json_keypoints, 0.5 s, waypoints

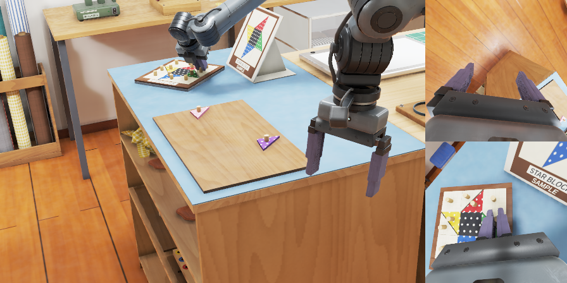R 300 -599 41, -37 -50 -78, -76 65 -6, 11. L 387 455 179, 13 -2 -99, 55 -83 9, 94. Base. Camera 816 1188 653, -26 -86 -43, -95 32 -7
{"right": {"points": [343.7, -538.3, 134.6, 311.2, -608.4, 41.6, 288.1, -588.6, 39.7]}, "left": {"points": [372.1, 457.6, 298.3, 418.8, 407.7, 184.4, 355.7, 502.0, 174.1]}, "base": [0.0, 0.0, 0.000]}

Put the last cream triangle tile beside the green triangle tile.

{"right": {"points": [353.4, -538.4, 127.7, 310.3, -604.9, 37.1, 294.7, -591.6, 37.1]}, "left": {"points": [372.3, 458.0, 298.5, 419.0, 408.0, 184.6, 355.8, 502.3, 174.4]}, "base": [0.2, 0.2, 0.001]}
